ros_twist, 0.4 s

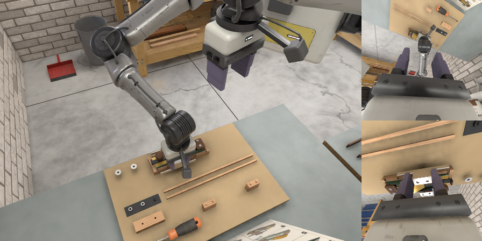R 433 -116 88, 0 0 -100, 82 -57 0, 41. L 439 -1 502, 0 0 -100, 93 -36 0, 52. Base. Camera 807 115 808, -56 -33 -76, -52 86 0

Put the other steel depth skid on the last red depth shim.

right_twist: {linear: {x: -0.006, y: -0.006, z: -0.030}, angular: {x: 0.00, y: 0.00, z: 0.00}}
right_gripper: {position: 0.036}
left_twist: {linear: {x: 0.000, y: 0.000, z: 0.000}, angular: {x: 0.00, y: 0.00, z: 0.00}}
left_gripper: {position: 0.052}
cmd_vel: {linear: {x: 0.000, y: 0.000}, angular: {z: 0.000}}
